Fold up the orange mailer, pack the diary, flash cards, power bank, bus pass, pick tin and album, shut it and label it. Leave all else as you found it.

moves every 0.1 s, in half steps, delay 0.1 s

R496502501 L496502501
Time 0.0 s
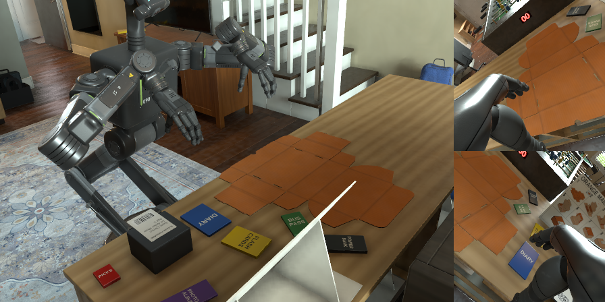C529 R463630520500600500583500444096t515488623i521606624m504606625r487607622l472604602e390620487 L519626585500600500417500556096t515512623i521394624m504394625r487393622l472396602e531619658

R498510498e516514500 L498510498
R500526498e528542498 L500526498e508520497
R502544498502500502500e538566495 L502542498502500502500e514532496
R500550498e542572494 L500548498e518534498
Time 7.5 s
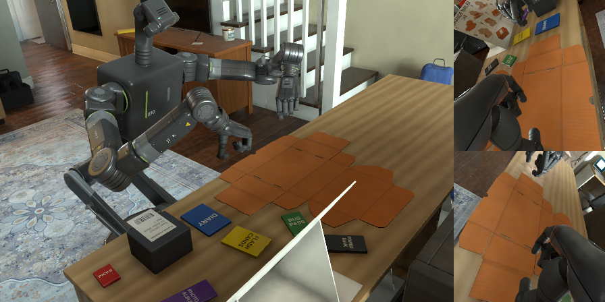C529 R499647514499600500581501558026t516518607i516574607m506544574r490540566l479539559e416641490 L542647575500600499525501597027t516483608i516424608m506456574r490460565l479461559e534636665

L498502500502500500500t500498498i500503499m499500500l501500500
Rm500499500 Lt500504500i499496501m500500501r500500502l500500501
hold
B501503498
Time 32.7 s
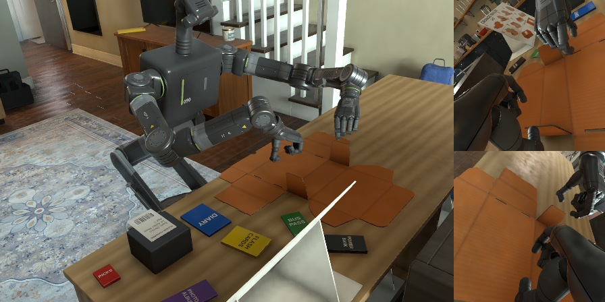C529 R539663536501600500584499554027t516518606i516576608m506543574r490540566l478539560e447642525 L585659553491597478536524590026t517481607i516425607m506456574r490460566l478461560e571639653

R427438439507496491500
R427454433509496489500
R447468438508500487500
R501488449508506487500
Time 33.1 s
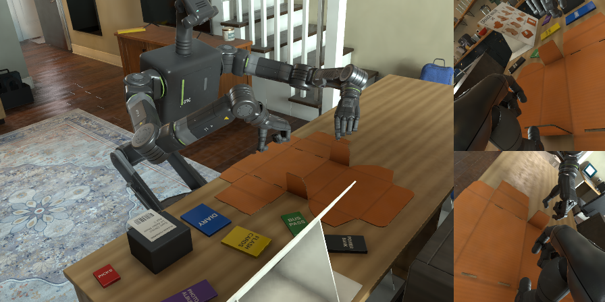C529 R526648524508600505582490556026t516518606i517575607m506543574r490540566l478539560e436638520 L585659553491597478536524590026t517481607i516425607m506456574r490460566l478461560e571640652

R547500459507512489500
R574508466505514491500
R576510466503516492500
R566520469503518492500
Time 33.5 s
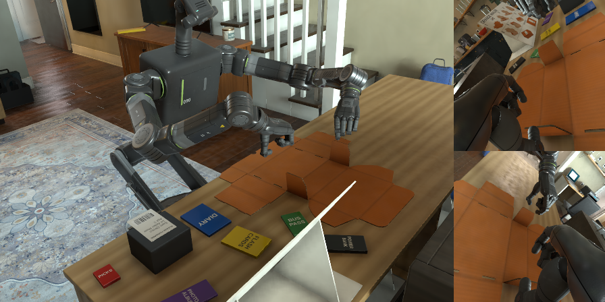C529 R534648517515598509585482550026t516518606i517575607m506543574r490540566l478539560e442638522 L585660553491597478536524590026t517481607i516425607m506456574r490460566l478461560e571640652

R555534475505518489500
R532554486
R512564496e499526506
R500546500
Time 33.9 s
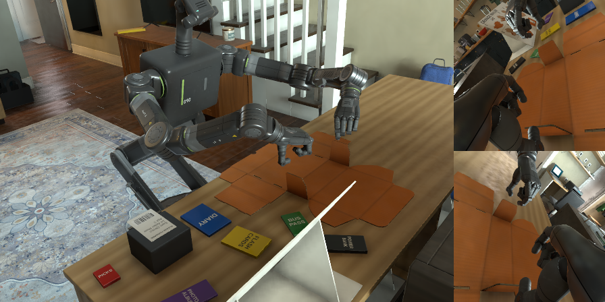C529 R545654511522597510588476540026t516518606i517575607m506543574r490540566l478539560e448640524 L585659553491597478536524590026t517481607i516425607m506456574r490460566l478461560e571640653

hold
R498504502500502500500
hold
hold
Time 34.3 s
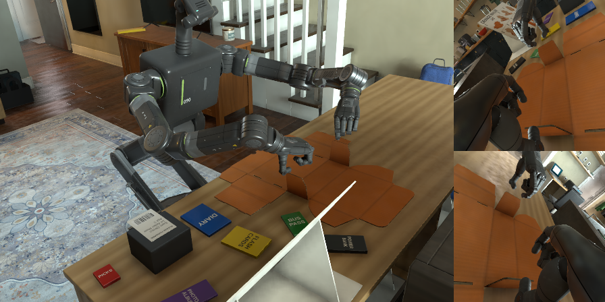C529 R545659511522597510589476540026t516518606i517575607m506543574r490540566l478539560e447642525 L585659553491597478536524590026t517481607i516425607m506456574r490460566l478461560e571640653

hold
R471500526498510502500 L473498522504504499500t499506503i499495504
R445500554499522504500 L445494544508510497500t499511510i499489512
R424500579497532506500 L421496555515514492500t498512514i499491513e514494543
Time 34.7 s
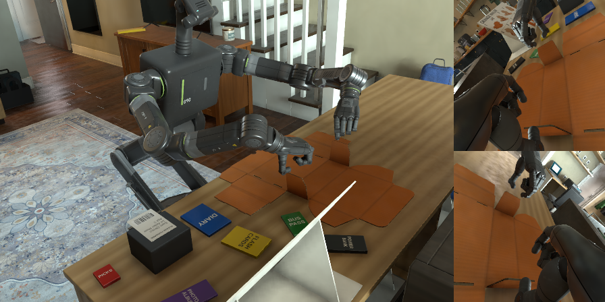C529 R544659512521597509590477538026t516518606i517575607m506543574r490540566l478539560e445643524 L584659554491597479537523590027t516483608i516424608m506456574r490460566l478461560e571640654

R422498593499536508500 L411504546519518489500t499508510e509488525
R425502605499540508500 L417530513519514491500t498503505i500498504e499494492
R434506610501542508500 L431554479515508494500i500498501
R449510614501540506500 L451568468512506496500t500500501
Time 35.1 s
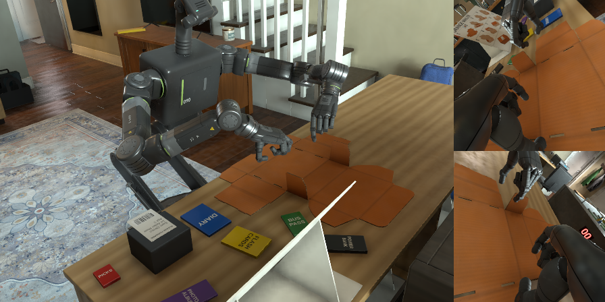C529 R529659529518598502597482515026t516518606i517575607m506543574r490540566l478539560e425647520 L568661562496599490547511588045t515495621i515414622m506456574r490460566l478461559e573640660

R457512619503540506500 L471570476510504497500t501500500
R466516624503538506500 L489562489t500500499
R470520625503540506500 L496550497
R476530620501544506500 L498538502
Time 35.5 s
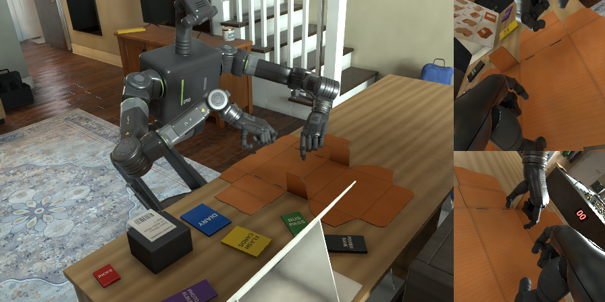C529 R519662555514599498598486484026t516518606i517575607m506543574r490540566l478539560e428650522 L561675557498600497550503587045t514494621i515412622m506456574r490460566l478461560e570645654

R480538610501548506500 L498528502
R486550578501542504500 L500518502500500498500
R493556541501530504500 L500512502
R498562512501516504500e510524515 Lt499501501
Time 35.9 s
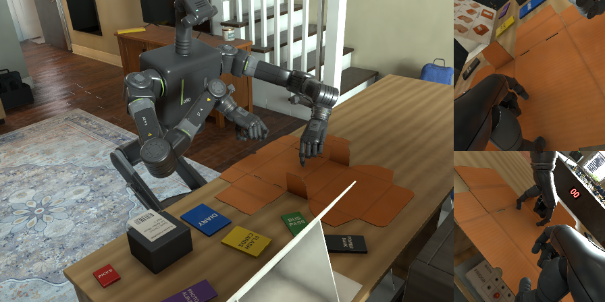C529 R515670574511599495589488456026t516518606i517575607m506543574r490540566l478539560e444657529 L561679557499600497550503587044t514494621i515412622m506456574r490460566l478461560e569646654

R500558502500506502500 Lt499501501
R500538500
R500518500
Lt498501500
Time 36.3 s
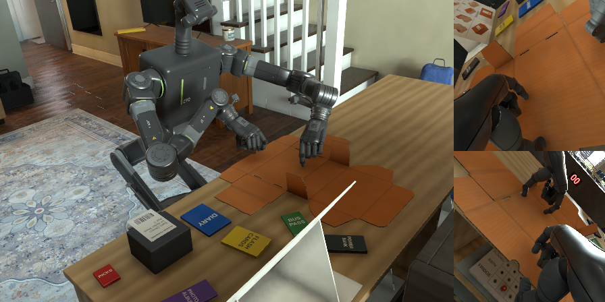C529 R515679575509599495587489452026t516518606i517575607m506543574r490540566l478539560e442660530 L561679557499600498550502587045t514494621i515412622m506456574r490460566l478461560e569646653

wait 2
Lt498500500
hold
R500500500 Lt498499499
hold
Lt497498499
R500502500 Lt498497500
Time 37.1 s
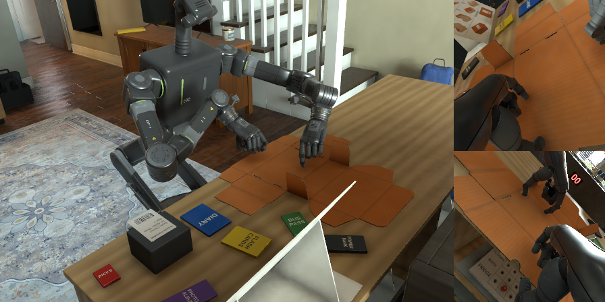C529 R515679574509599495587489452026t516518606i517575607m506543574r490540566l478539560e442660530 L561679557499600498549502587044t514494620i515412622m506456574r490460566l478461560e569646653

hold
Lt498496500
R500508500497500492500 L498514500502502500500t498496499
R500522500489500477500 L498522498509502495500
R502528498484500470500 L496526497513500492500
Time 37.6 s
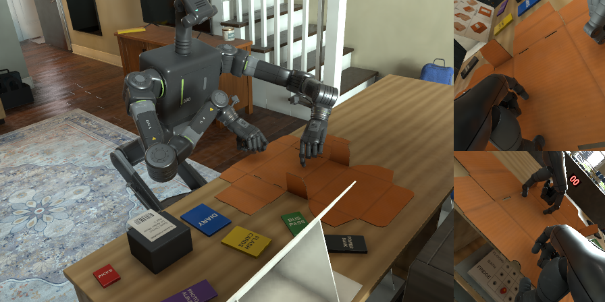C529 R516681574515598491586482452026t516518606i517575607m506543574r490540566l478539560e440661530 L561679557501600500550500587040t513490620i515413621m506456574r490460566l478461560e569645652

R505522493484500472500 L498528500t501502501
R511510489487500480500 Lt503504502i500497502
R511496490488502487500 Lt502505502i500495502
R509482493487504494500e522486497 Lt501503501
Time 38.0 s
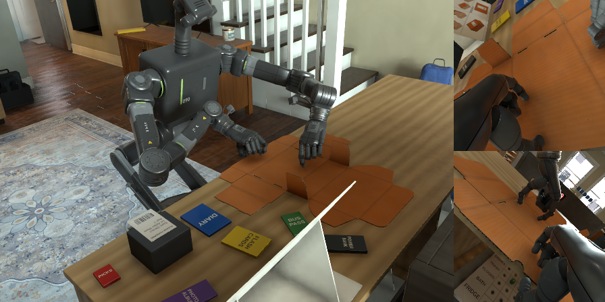C529 R517683572529594483583466455026t516518606i517575607m506543574r490540566l478539560e436664530 L561679557502600501550498587041t514492621i515416621m506456574r490460566l478461560e569645651

R507472493483506494500 Li500494502
R511464490481506494500t500501500 Li500493502
R514460484481506496500
R521456477486506498500t499503499 Li500493502
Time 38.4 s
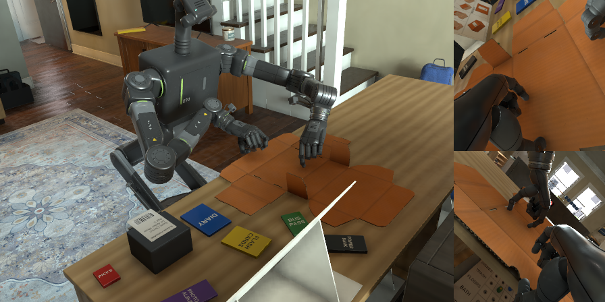C529 R519677571532590471580458456028t517516608i517575607m506543574r490540566l478539560e441662530 L561679557502600501549499587044t514494621i515413622m506456574r490460566l478461560e569645651

R529454472490506497500t499504498
R538456465498508500500e525464493 Li502497501
R544464452510516503500t499505498e521468493 Li503499501
R549476441523516505500e513478494 Li504502501
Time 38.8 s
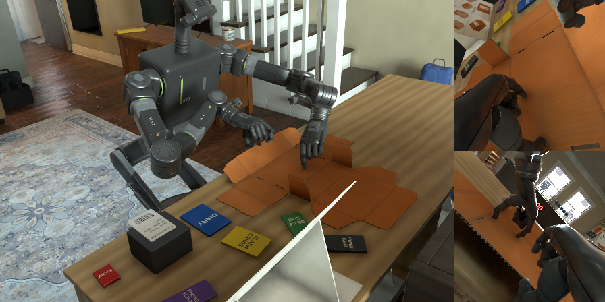C529 R524668566531589466578456455027t516517607i517575607m506543574r490540566l478539560e446657530 L562679557502600500549499587048t514494621i512406622m506456574r490460566l478461559e569645652

R556496438529508508500r500500501e499488492 Li505504501
R555506442528500510500 Lt503501500i505505501
R551516447522498511500 L495528505t500500499i505506501
R542526454516500512500t500502499 Lt503500500i505507502
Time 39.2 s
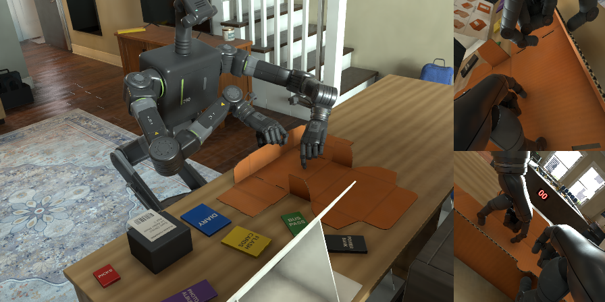C529 R534667556523595481578470444025t516519606i517575607m506543574r490540566l478539560e447654529 L562679557502600500549499587049t516495621i513407622m506456574r490460566l478461559e569645652

R530528468509500509500 Lt499499500i505507502
R517522480505500505500 Li506508502
R509514491 Lt503500500
Rt500499501 Lt503500500i506509501
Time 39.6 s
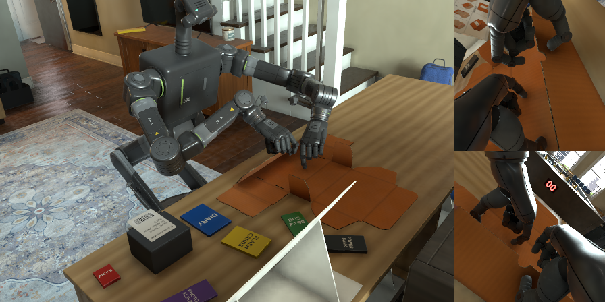C529 R539671550517598487579479443024t517521605i517575607m506543574r490540566l478539560e448654529 L562679556502600500548499587047t516495621i514408622m506456574r490460566l478461559e569645651

Lt499500500i506510502
R493496505500500498500 Lt501500500
R480484517497500494500t499499501 Lt496499500i505511502
R468476531492500489500t499498501
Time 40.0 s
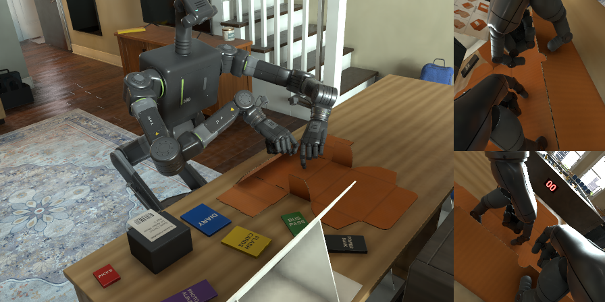C529 R539670551518598487579478443024t517520606i517575607m506543574r490540566l478539560e448654529 L562679556502600500548499588047t517495621i515409622m506456574r490460566l478461559e569645651

R455476542486500486500e493496495 Lt497500500i504511501
R452484547484498486500t499499501e491498495 Li504511501
R452494547484492488500e487500496 Li504511501
R457500544489480491500 Li503511501
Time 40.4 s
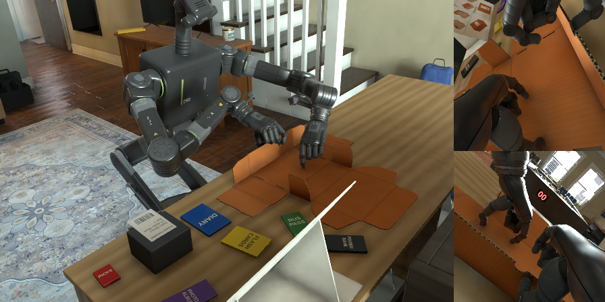C529 R530666559528593477577464447026t516518607i517575607m506543574r490540566l478539560e445655528 L561679556502600500548499587046t514495621i516411622m506456574r490460566l478461559e569645651

R469504538499468494500 Li503511501
R480506529506468497500t501500499 Li503511501
R490504517506478499500
Li502511501
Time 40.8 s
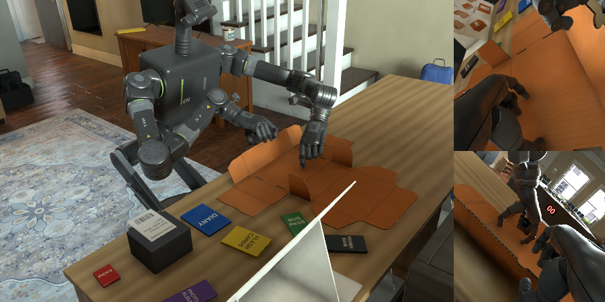C529 R525666565534593484584462462026t516518607i517575607m506543574r490540566l478539560e437656526 L561679556502600500549499587046t514495621i516411622m506456574r490460566l478461559e569645651

Li502511501
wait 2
Lt501500500i503512501
hold
R500504500
Li502512501
R500504502
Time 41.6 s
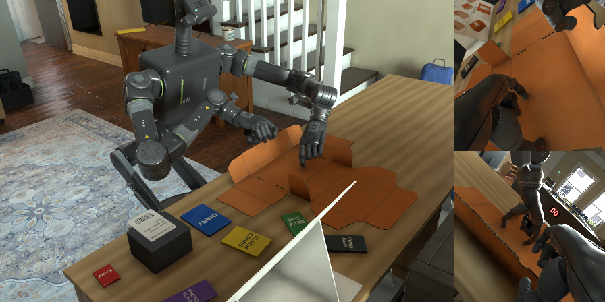C529 R525666566534593485585462463026t517518606i517575607m506543574r490540566l478539560e437656526 L561679556502600500549499587046t514495621i515412622m506456574r490460566l478461559e569645651

hold
hold
R485502482500494498500t499498501i499503500
R469500462500488498500t498492508i498508508
R455500447500484498500t499489514i499512515
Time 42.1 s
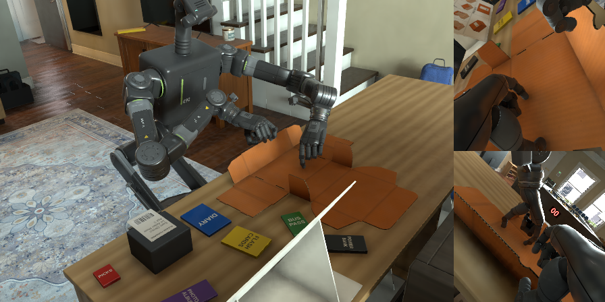C529 R525666565535593485585462464027t516518606i516576607m506543574r490540566l478539560e435656525 L561679556501600500549499587046t514495621i515412622m506456574r490460566l478461559e569645651

R453500448499484496500e388468479
R455502449499484496500 Li503511500
R455502449499482496500t499499502
R453504452499480496500
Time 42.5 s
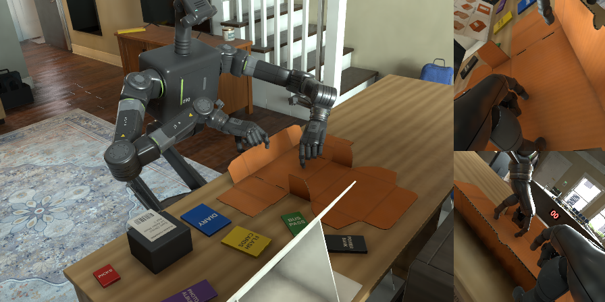C529 R515666553539592489588460475044t515507620i515588622m506543574r490540566l478539560e408649521 L561679556502600500549499587046t515495621i515412622m506456574r490460566l478461559e569645651

R449504452499478494500t500499500
R450506454499476492500
R454506454499476492500
R474498453499480494500 Lt499499500
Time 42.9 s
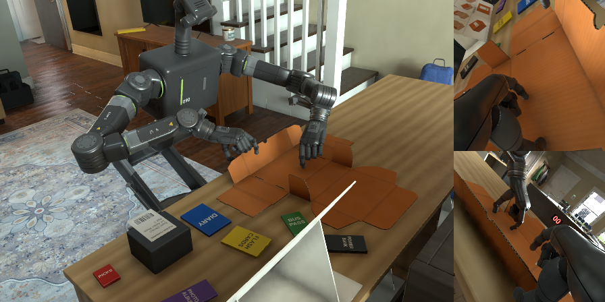C529 R505667544544590494589456489045t515506621i515588622m506543574r490540566l478539560e386640524 L561679556502600500549499587046t515495621i515412622m506456574r490460566l478461559e569645651

R495486450499484494500 Lt500499500i503510501
R522480455499488496500t499500501
R541480460500490498500
R554482469500488500500
